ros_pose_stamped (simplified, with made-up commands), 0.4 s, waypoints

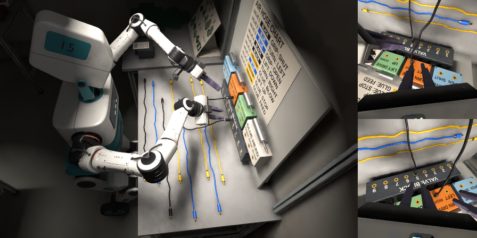R 639 -23 154, 74 25 -62, 6 90 43, 25. L 634 90 230, 74 -21 -63, -11 90 -43, 25. Base. Camera 374 -655 1037, 6 58 -82, 100 -10 0
right_pose: {position: {x: 0.6393, y: -0.0230, z: 0.1541}, orientation: {x: 0.116, y: 0.894, z: 0.188, w: 0.390}}
right_gripper: {position: 0.0252}
left_pose: {position: {x: 0.6341, y: 0.0898, z: 0.2298}, orientation: {x: -0.138, y: 0.893, z: -0.179, w: 0.389}}
left_gripper: {position: 0.0246}
base: {forward: 0.0000, left: 0.0000, turn_left: 0.000}

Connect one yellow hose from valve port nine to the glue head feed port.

right_pose: {position: {x: 0.6281, y: -0.0670, z: 0.2106}, orientation: {x: 0.216, y: 0.881, z: 0.122, w: 0.404}}
left_pose: {position: {x: 0.6238, y: 0.1440, z: 0.2333}, orientation: {x: -0.236, y: 0.876, z: -0.113, w: 0.405}}
base: {forward: 0.0005, left: 0.0000, turn_left: 0.000}
